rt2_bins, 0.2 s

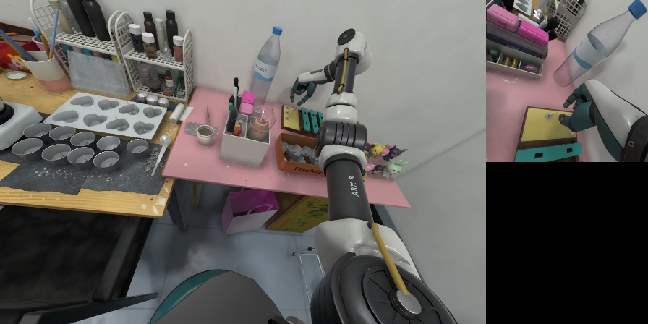R 546 -655 106, 0 0 -100, 93 37 0, 6, tips 15 32 124, 15 61 125, 7 44 74, -9 40 66, -21 39 59. Base. Head -38 36. Camera 230 -59 430, 39 -49 -78, -57 -79 21

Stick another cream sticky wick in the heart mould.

0 128 128 128 128 128 129 239 128 128 128 128 128 128 128 128 128 128 128 128 128 128 128 128 128 128 128 128
